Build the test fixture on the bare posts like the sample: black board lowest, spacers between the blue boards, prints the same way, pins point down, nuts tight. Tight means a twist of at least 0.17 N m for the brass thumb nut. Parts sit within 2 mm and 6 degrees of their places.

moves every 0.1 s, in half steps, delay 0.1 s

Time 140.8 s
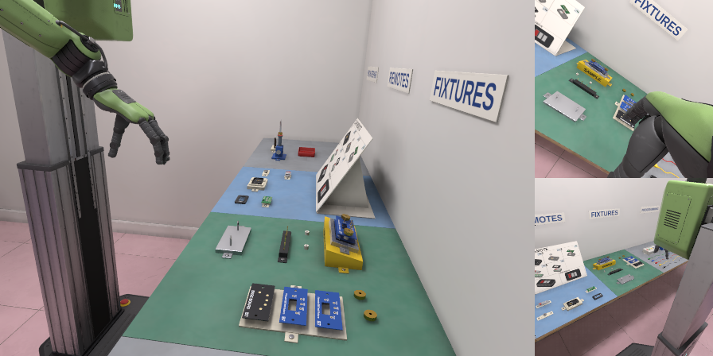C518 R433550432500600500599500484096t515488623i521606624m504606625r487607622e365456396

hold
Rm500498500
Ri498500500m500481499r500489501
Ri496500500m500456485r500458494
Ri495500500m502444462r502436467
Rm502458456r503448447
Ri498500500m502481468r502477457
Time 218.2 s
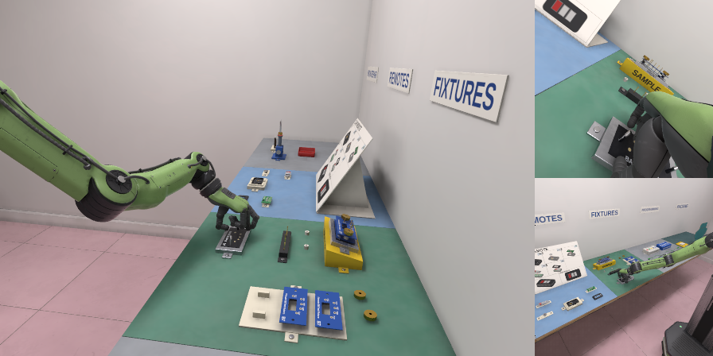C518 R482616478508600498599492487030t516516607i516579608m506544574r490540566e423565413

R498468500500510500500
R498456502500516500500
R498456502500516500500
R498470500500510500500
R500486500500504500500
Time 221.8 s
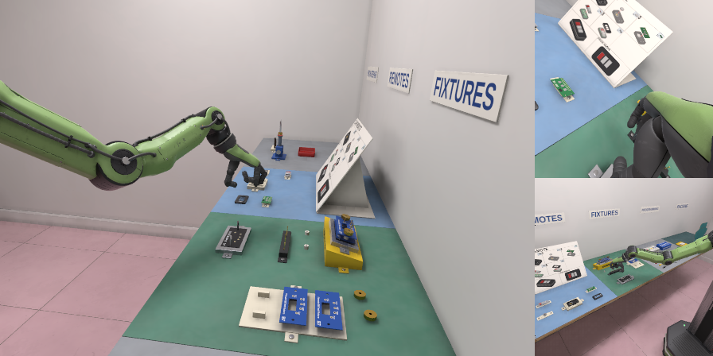C518 R489588487500600499598501521030t516516607i516579608m506544574r490540566e423555422

B483501430
B485501438
B488501451
R498498502 B492500465
B496500483
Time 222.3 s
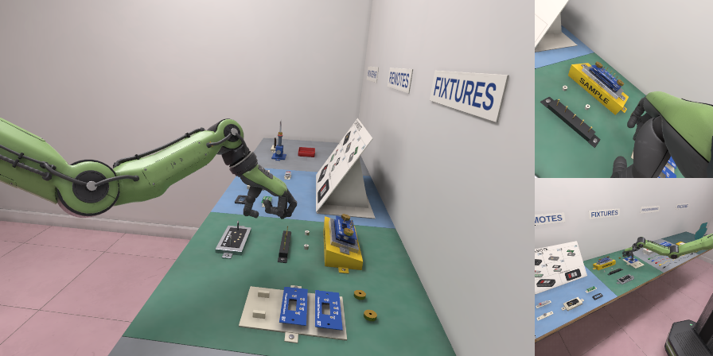C518 R505588434499600500600501497030t516516607i516579608m506544574r490540566e425555386

R499500504 B501500488
R499502506 B506500478
R500502500 B511500459
B515500446
R503500495 B515499443
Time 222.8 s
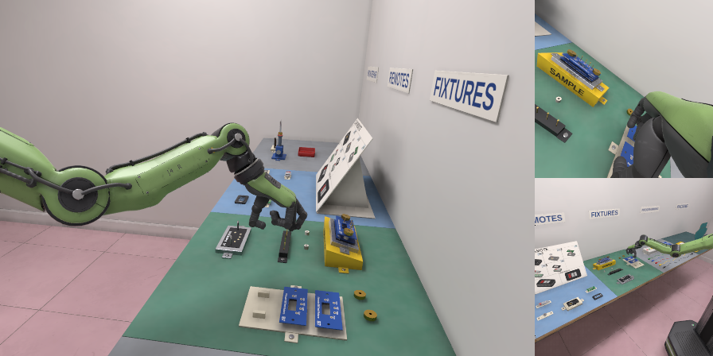C518 R510588418500600500599500487030t516516607i516579608m506544574r490540566e427555377

B513500451
B508500469
R496498503
R497498505
R496498503
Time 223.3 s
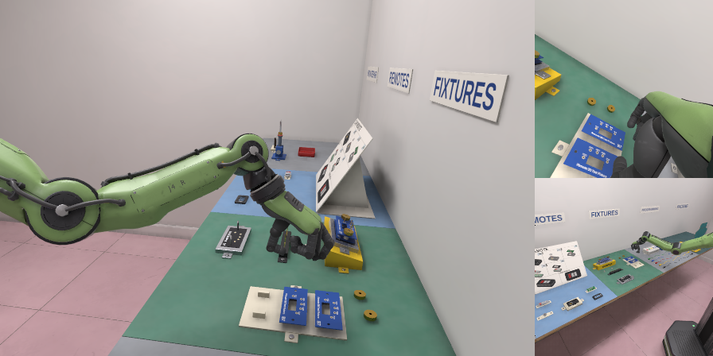C518 R517588398499600500597501475030t516516607i516579608m506544574r490540566e429555369

hold
hold
hold
hold
R499520494
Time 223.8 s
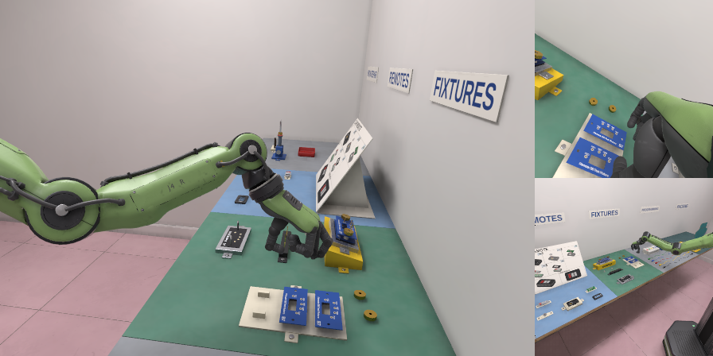C518 R516588399499600500597501476030t516516607i516579608m506544574r490540566e429555369

R500544488
R501560484
R502558486
R500548488
R499534492
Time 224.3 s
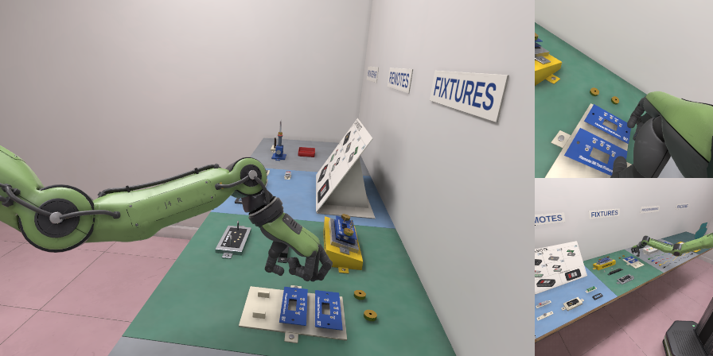C518 R517601396499600500597501476030t516516607i516579608m506544574r490540566e427558367

R499518494500502500500
R500506498
hold
hold
R501520508500494500500
R502542514500488500500
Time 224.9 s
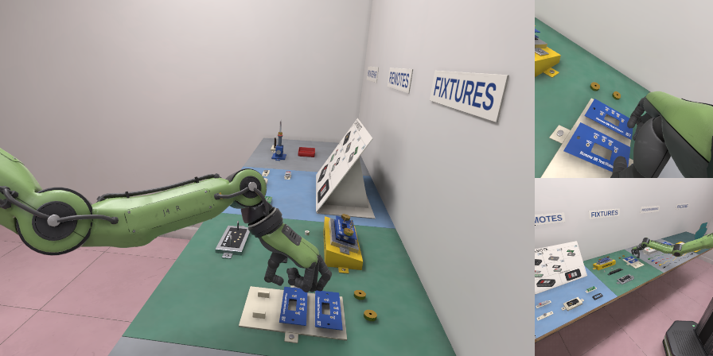C518 R517603395499600500597501475030t516516607i516579608m506544574r490540566e426558368

R503554516500486500500
R504548511500488498500
R501540508502492498500
R499528504502494498500
R498514502
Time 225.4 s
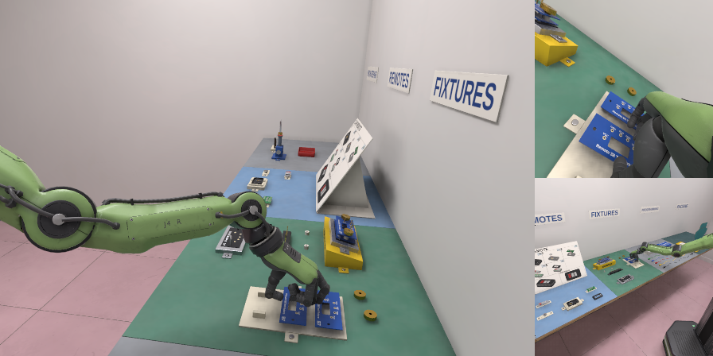C518 R517615398500600500599500485030t516516607i516579608m506544574r490540566e426559371

R500504500
hold
hold
hold
R502500500500500502500
hold
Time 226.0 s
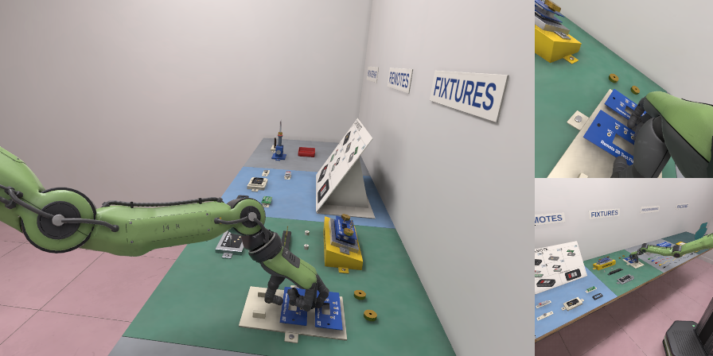C518 R518616398500600500599500486030t516516607i516579608m506544574r490540566e426559371

hold
R500500500500500500500
hold
hold
R500498500
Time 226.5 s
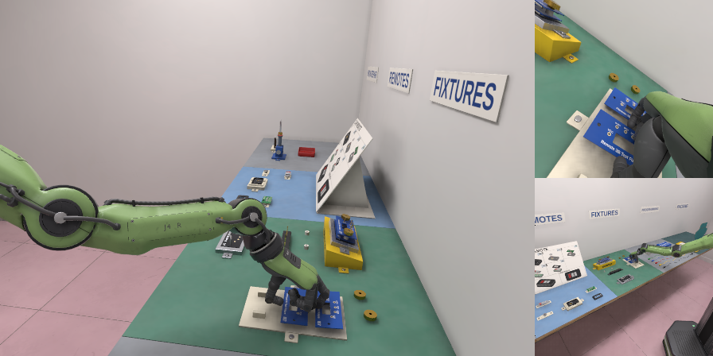C518 R518617398500600500599500486030t516516607i516579608m506544574r490540566e426559371

hold
R502498500
hold
hold
hold
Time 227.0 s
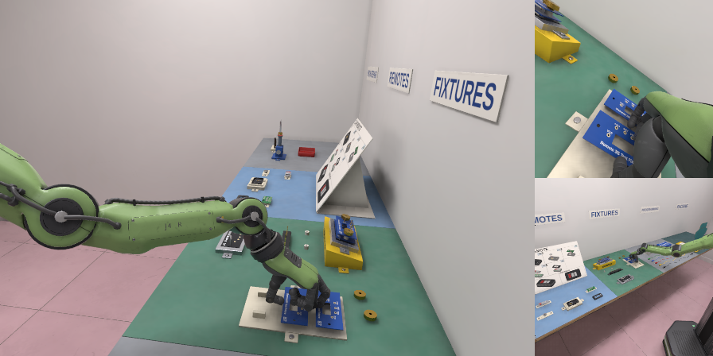C518 R518616398500600500599500486030t516516607i516579608m506544574r490540566e426558371

R502500500
R502502500500498500500
hold
hold
R500500500500500500500
hold
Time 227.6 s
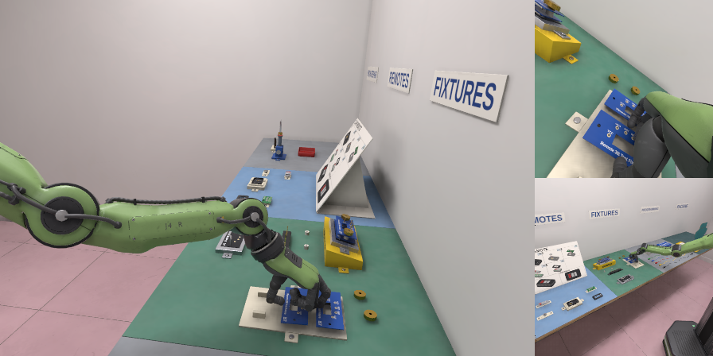C518 R518616398500600500599500486031t516515607i516579608m506544574r490540566e426558372

hold
Ri500496500
Ri500495500
hold
Rt500502500i500499499
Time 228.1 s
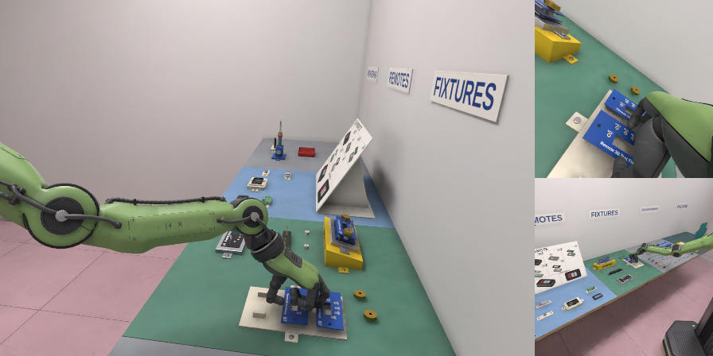C518 R518616398500600500599500486029t516515607i516575608m506544574r490540566e426558372

Rt500505499i500497498m500500498r500500498
Rm500500497r500500497
Rm500500497
Rt501505499i501495499m500500497r500500497
Rm500500497r500500497
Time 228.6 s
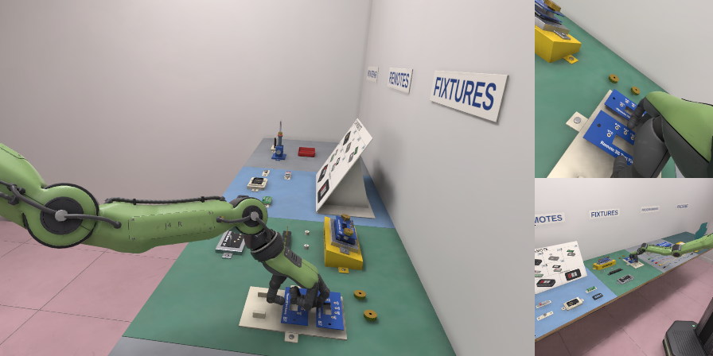C518 R518616398500600500599500486028t516517607i516576607m506544571r490540563e426558372

Rm500500497
Rm500500497r500500497
hold
R502492500500502500500m500500497r500501497
R500478498500504500500
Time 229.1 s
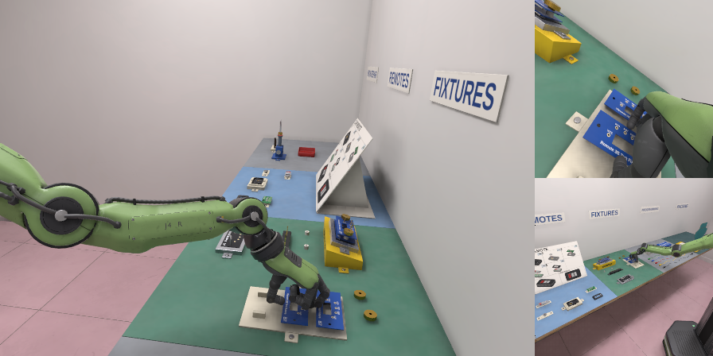C518 R518616398500600500599500486028t516517607i517576608m506544566r490540559e426558372

R497458494500510500500m500500497r500501498
R492446487500516502500
R481454473502524502500
R471472460503530504500m500501499r500501499
R465486451503534504500
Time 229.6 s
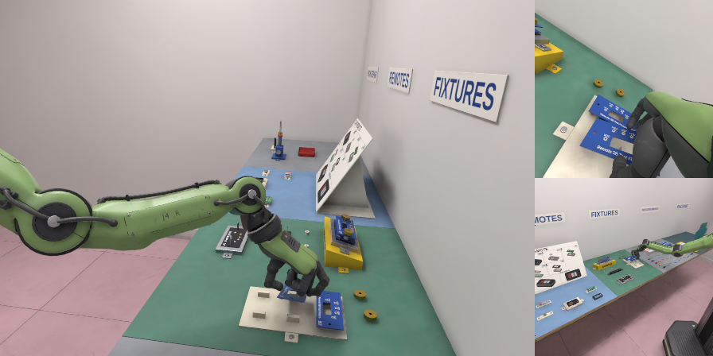C518 R515606394499600501596501473028t517517607i517576608m506544564r490541557e426559368

R465490451502536502500
R463494450502536500500
R463494450500534500500
R466494455500532498500
R469494461500528498500
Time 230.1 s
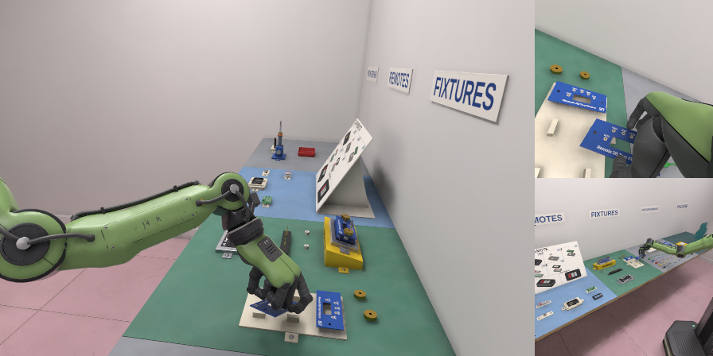C518 R506604380499600503582502442028t517517607i517576608m506545563r490542556e421563355

R476496470500520498500
R484498478500514498500
R492500489500508498500
hold
hold
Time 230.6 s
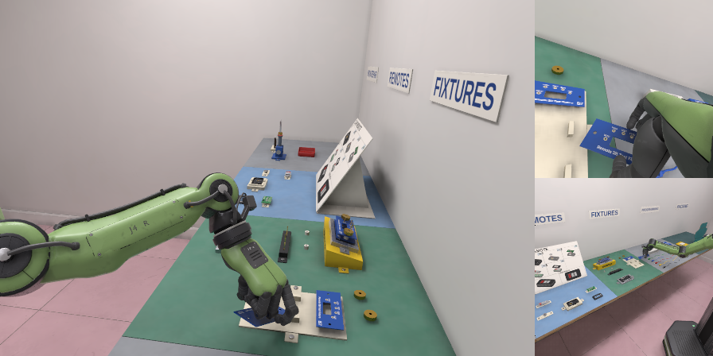C518 R502604376502600503574501433028t517517607i517576608m506545563r490542556e420564350

hold
R503498520505498495500
R505498540510494490500
R508500559518492485500
R510500567521490482500
R512500569523490482500
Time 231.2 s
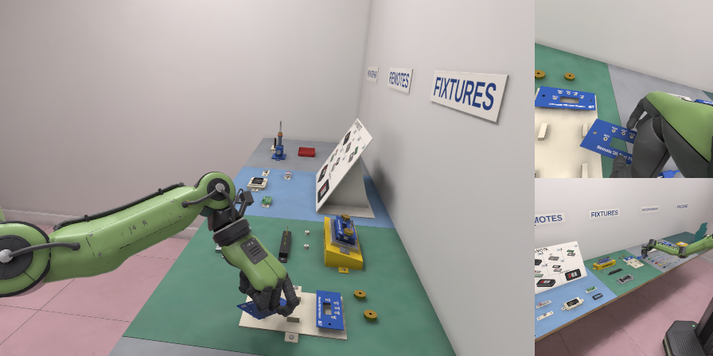C518 R503603383507599510577501436028t517517607i517576608m506545563r490542556e419566352

R512500567523492482500
R510500559522492484500
R509500551520494486500
R507500539515496491500
R505500528511498494500
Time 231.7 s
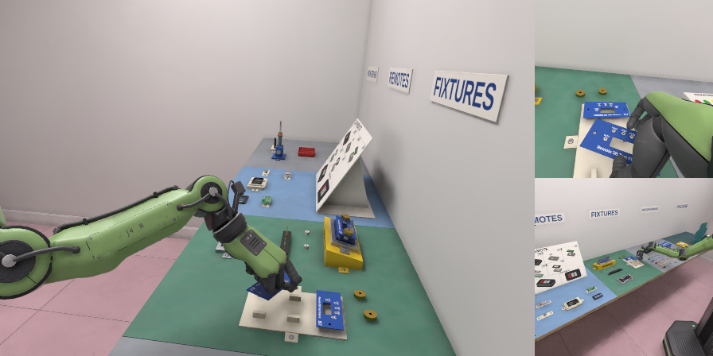C518 R507603400521593531581501442028t517517607i517576608m506545563r490542556e416569357

R503500516
R501502506504498497500
R500500500
R498500498500500500500t499505498r500501500
hold
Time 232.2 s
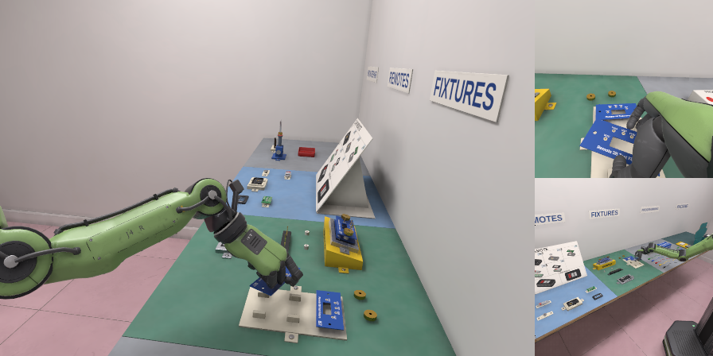C518 R507603403523591535582501443028t517517607i517576608m506545563r490542556e415570357

hold
B500500501
B499500509
B497500524
R500498502 B494500542
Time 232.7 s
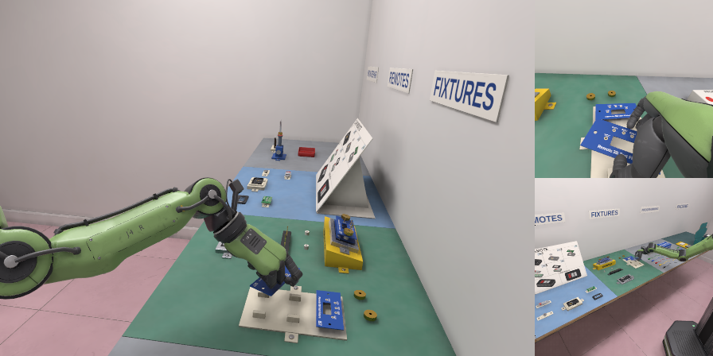C518 R507603405522591535583502444028t516518607i516577608m506545563r490543556e416570359

R499498504 B493500557
B491499567
R498500502 B491499573
B490499574
B491499570
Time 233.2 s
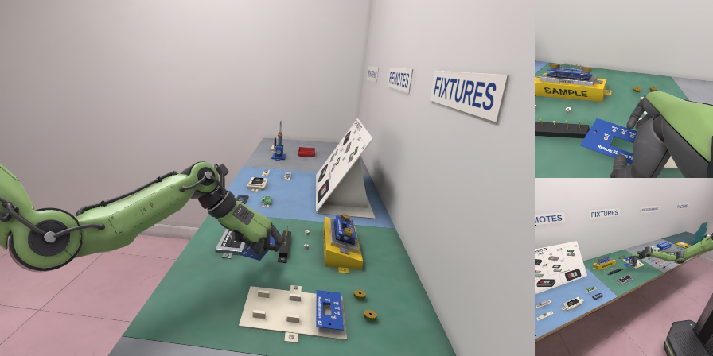C518 R495603443514591539593502463028t516518607i516577608m506545563r490543556e416570379

B492500561
B494500547
R502500500 B496500531
R502500498 B498500514
R501500496
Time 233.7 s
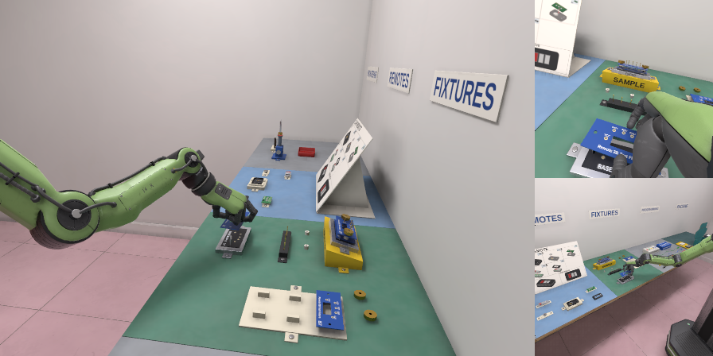C518 R480603470507591540598502479028t516518607i516577608m506545563r490543556e414569392

hold
R500500500
hold
hold
hold
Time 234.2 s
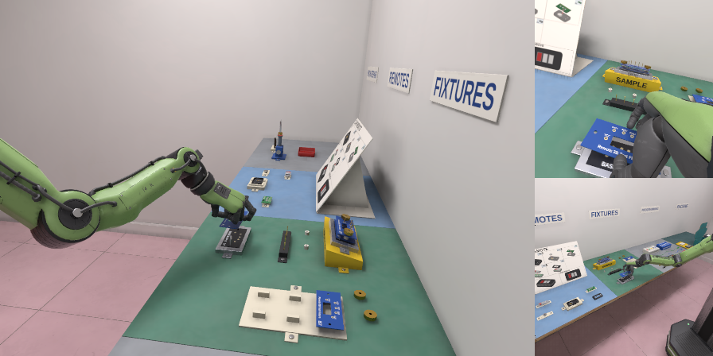C518 R480603470507591540598502479028t516518607i516577608m506545563r490543556e414570391

R502514498500496498500
R503526495498492498500
R503532493498492498500
R501524496500494498500
R501514496
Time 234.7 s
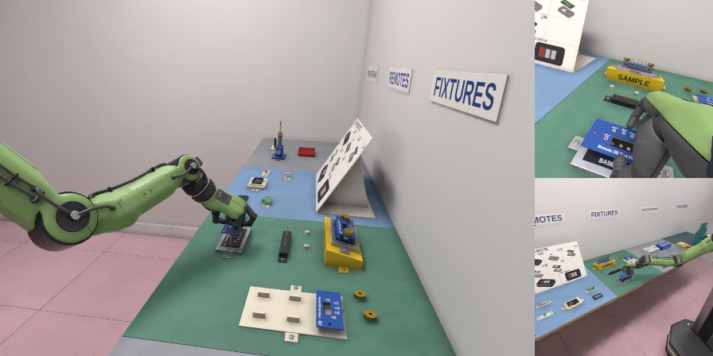C518 R481609469507591540599500484028t516518607i516577608m506545563r490543556e413571390

R500504498
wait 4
R500500500
R500504502
R500506502
R500508500
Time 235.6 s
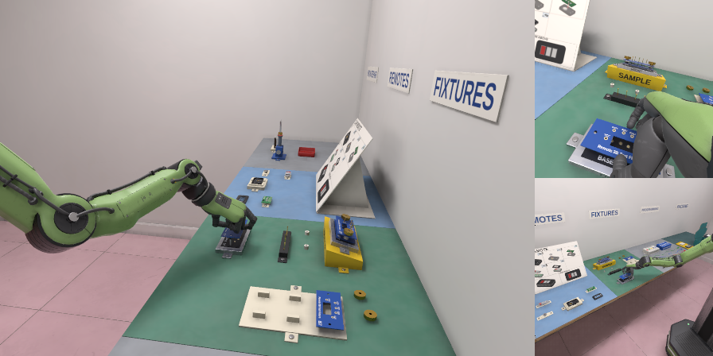C518 R481609469507591540599500484028t516518607i516577608m506545563r490543556e413571390

R500508500
R500504500502500500500
hold
hold
R500496500492498501500
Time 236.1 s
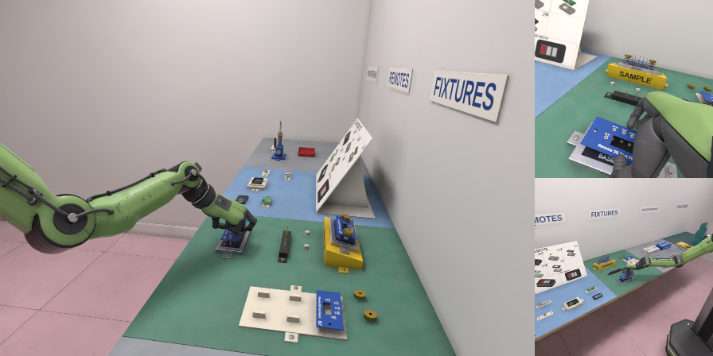C518 R481611468507591541599500484028t516518607i516577608m506545563r490543556e412571389

R500490502487498504500
R501490504487500506500
R500492502489500506500
hold
hold
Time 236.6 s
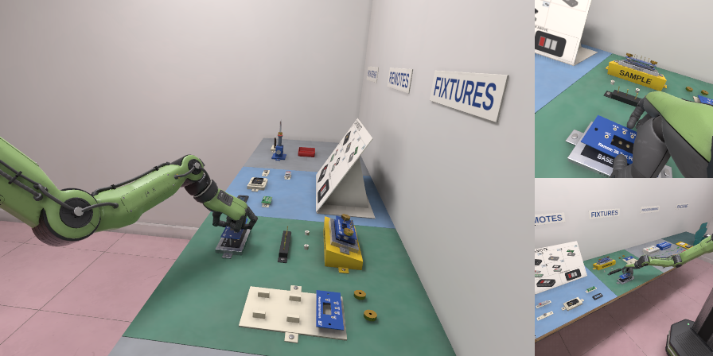C518 R481609468503595532599502485028t516518607i516577608m506545563r490543556e413569394

hold
R500500500498498500500
R500500500496498501500
R498500500496498501500
R498502500496498501500
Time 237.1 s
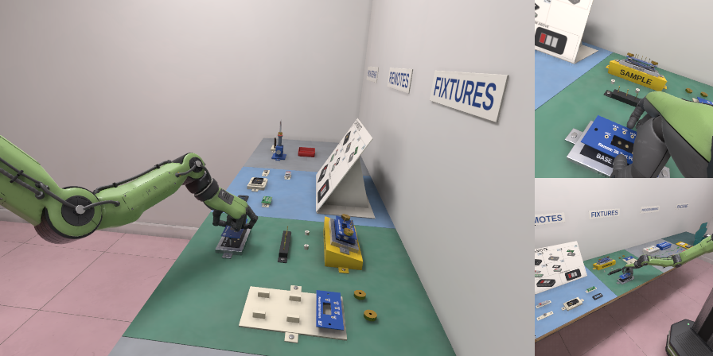C518 R481609468502595530599502486028t516518607i516577608m506545563r490543556e413569395

R500506500
R500510500498498500500
hold
Rt499503499
hold
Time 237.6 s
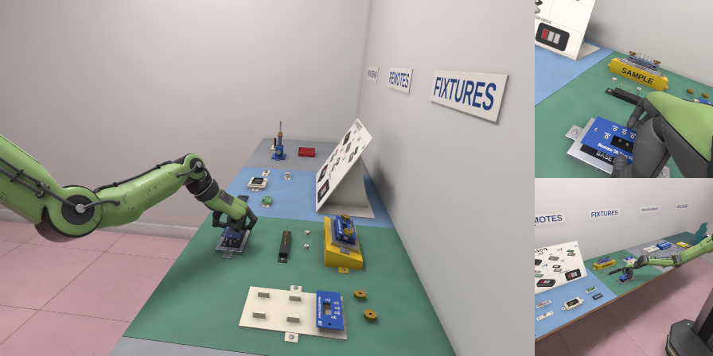C518 R481610468501596529599502488028t516518607i516577608m506545563r490543556e413569395

hold
R500496500504500497500
R498492500506500497500
R498490500508500497500
R500490500506500497500
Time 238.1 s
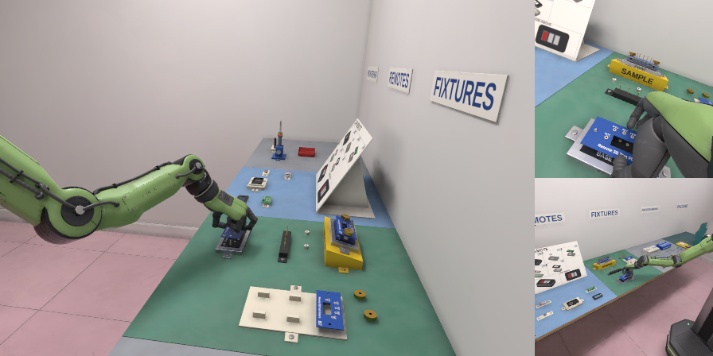C518 R481610468503595531599501487028t516518607i516577608m506545563r490543556e413569393

R500496500504500497500
hold
hold
hold
R500500500502502500500
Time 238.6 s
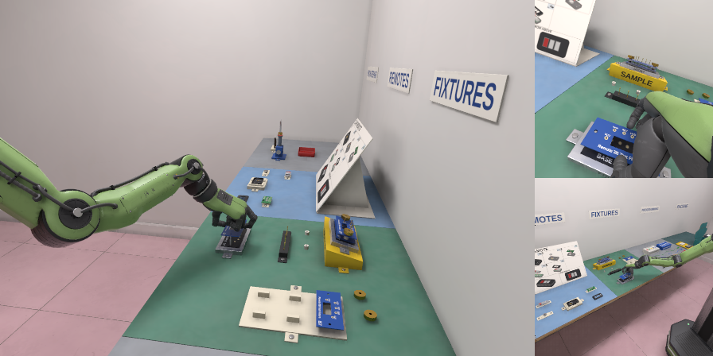C518 R481609468504594533599500487028t516518607i516577608m506545563r490543556e413570392

hold
R500502500502502500500
R500502500504502501500
R500506500
R500508500
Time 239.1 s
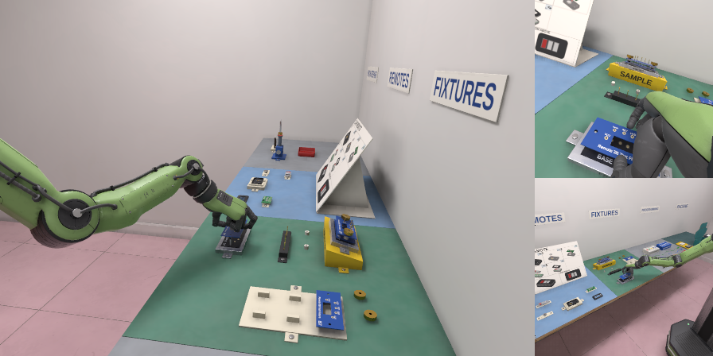C518 R481609468505594535599500486028t516518607i516577608m506545563r490543556e413570392

hold
hold
hold
R498498500496500503500
R498494502490500504500
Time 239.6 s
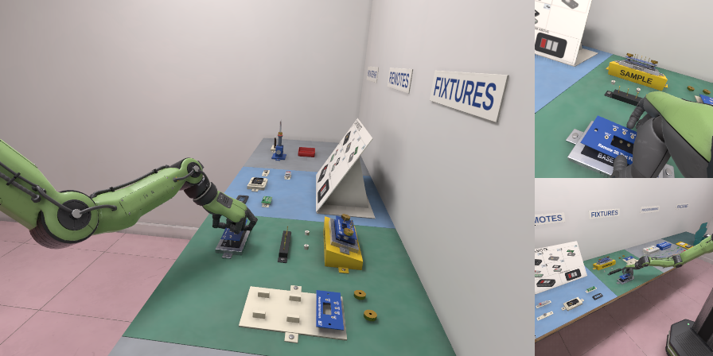C518 R481610468504594535599501485028t516518607i516577608m506545563r490543556e413570392

R498492502490500504500
R500492502492500503500
hold
R500498500498500500500
hold
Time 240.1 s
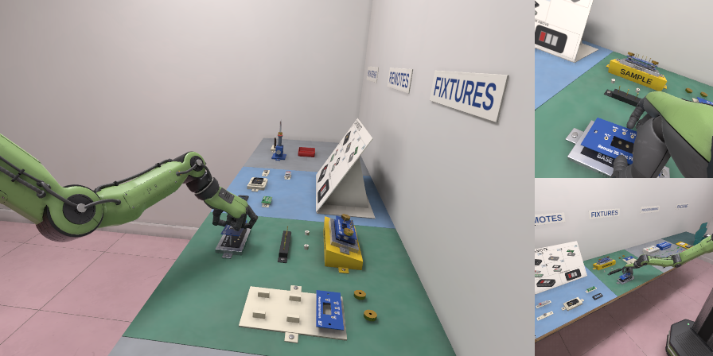C518 R481609469502595530599503486028t515518607i516577608m506545563r490543556e414569395

hold
hold
R498500500504500497500
hold
R500500498504502497500
R500500500504502497500
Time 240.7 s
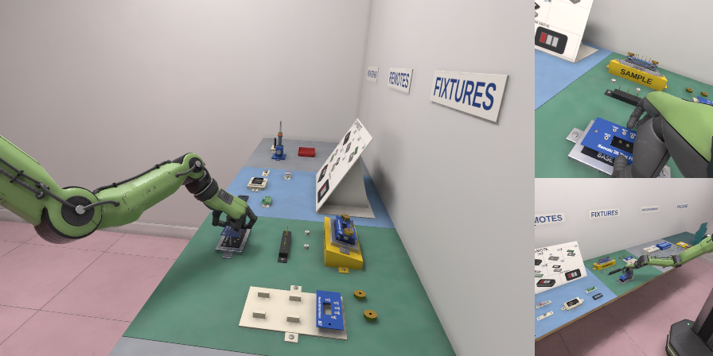C518 R481609469503595532599502486028t516518607i516577608m506545563r490543556e413569394

R500502500506500497500
R500506500
R500508498502500500500
hold
R498504500
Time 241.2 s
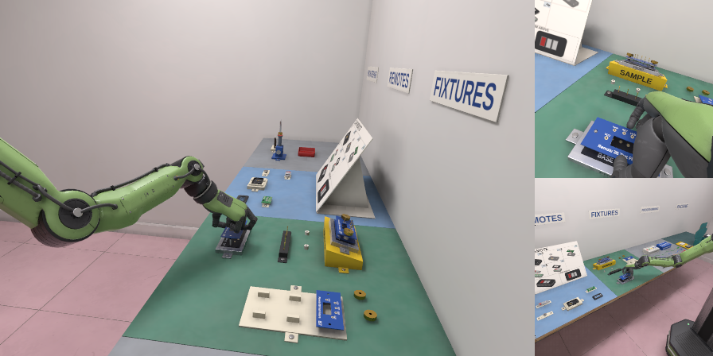C518 R481610468504594534599501485028t516518607i516577608m506545563r490543556e413570393

hold
R500500500
R500500500
R500504500
R500510500502500500500
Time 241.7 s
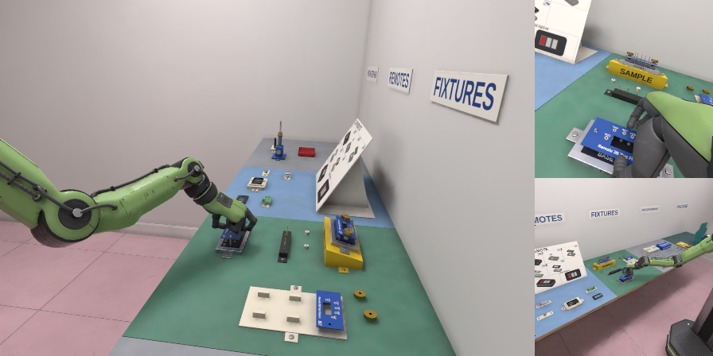C518 R481611468504594534599501485028t515518607i516577608m506545563r490543556e413570393

R500512500
R500512500
hold
hold
hold
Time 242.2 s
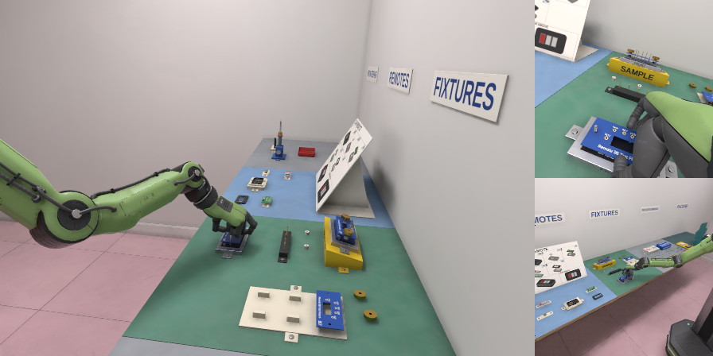C518 R481613469504593535599502486028t515518607i516577608m506545563r490543556e412570393

R498506500500500500500
R500512500
R500514500
R500510500500500500500
hold
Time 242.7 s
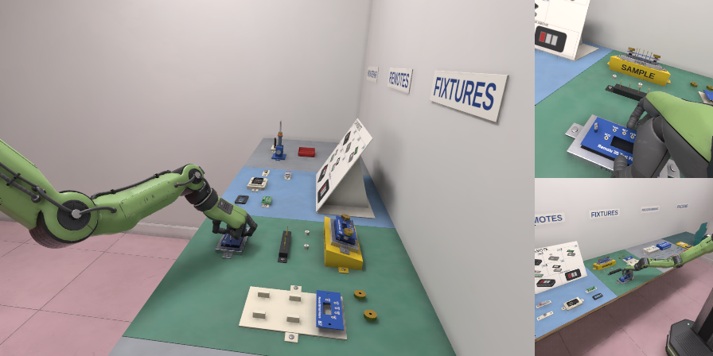C518 R481615469503593536599502486028t515517607i516577608m506545563r490543556e412570393

hold
R500500500500500500500
hold
Rt501504499
hold
Rt501503499i500495499
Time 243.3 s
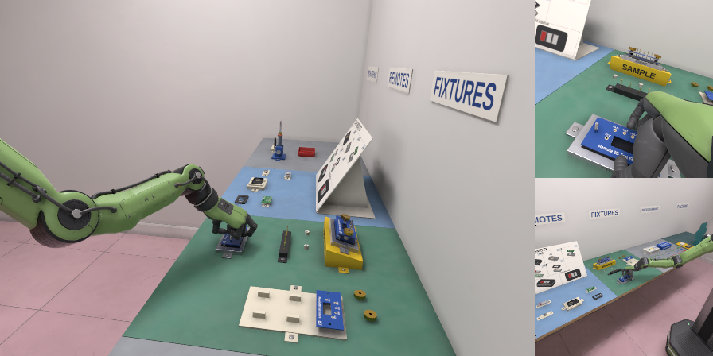C518 R481615469503594535599502486028t515517607i516576608m506545563r490543556e412570393

Rt500501500i500498500
Rt500499500i500501500
Rt500498501i500502500
hold
hold
Rt500499500i500501500
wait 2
R498488500500502500500
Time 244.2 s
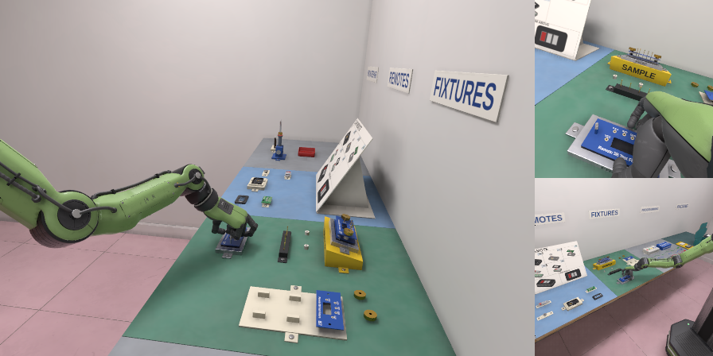C518 R481615469503594535599502486032t515515608i516579608m506545563r490543556e412570393

R498476498500506500500
R498470498m500499502r500499502
R498474500500504500500m500499506r500499505
R498484502t500501499r500499505
Rm500500506r500499505
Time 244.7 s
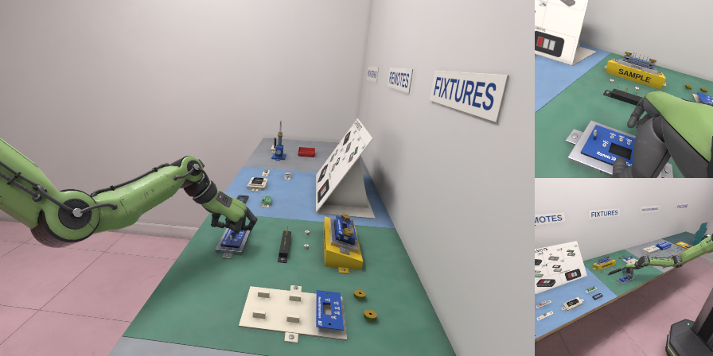C518 R480609469504594535598502483031t515515608i516579608m506544568r490542560e413570393

R500500500m500500506r500499505
Rr500498504
R500496498500502500500m500500503r500499503
R504476489496504501500
R508454478490508502500
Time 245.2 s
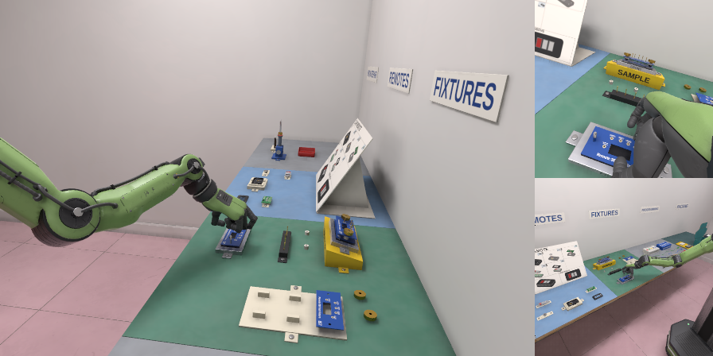C518 R481608468504594534598502481030t515516607i516579608m506544574r490540566e414569393

R517436460482512503500
R523430445476516504500
R529426436474518505500
R529426432475518506500
R529426432477520508500
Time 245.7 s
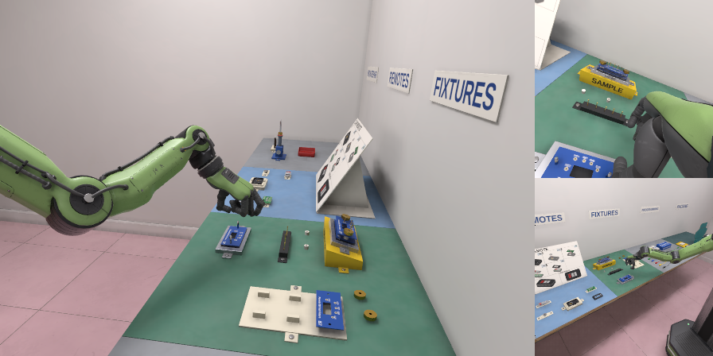C518 R487590454504599515595501468030t515516607i516579608m506544574r490540566e421561393

R529428432479520508500
R526436439483518507500
R521444446487514504500
R515458457490512504500
R513470467494508501500
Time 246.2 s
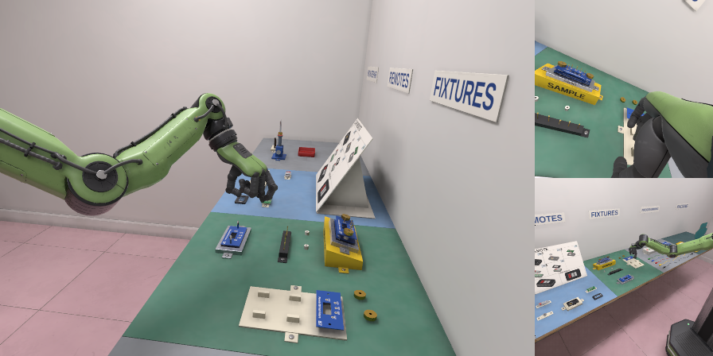C518 R493575439500600502589500455030t515516607i516579608m506544574r490540566e429552392

R507484483496504501500
hold
hold
hold
B502500502
B510500509
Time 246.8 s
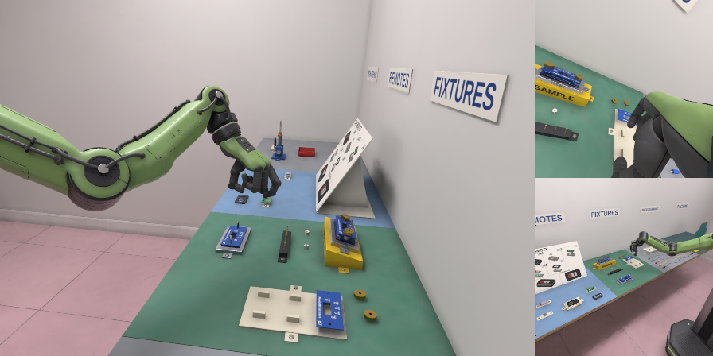C518 R494573436500600500588500453030t515516607i516579608m506544574r490540566e430551392

B521500520
R499502508 B532501531
B542502541
R499502506500500500500 B552502549
R498500502 B559503554
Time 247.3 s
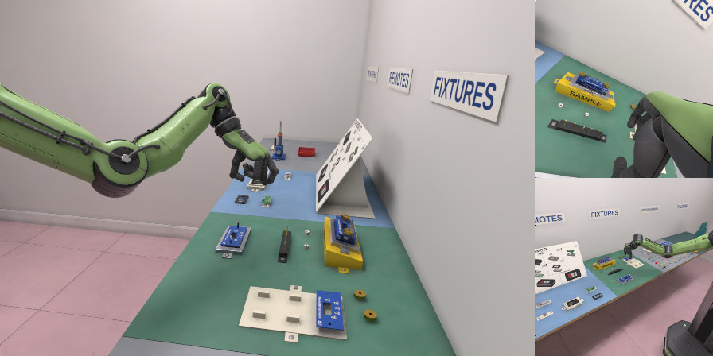C518 R492573468500600500593500462030t515516607i516579608m506544574r490540566e433551422

R498500502 B565503560
B569504565
B571504567
B571505569
B570504566
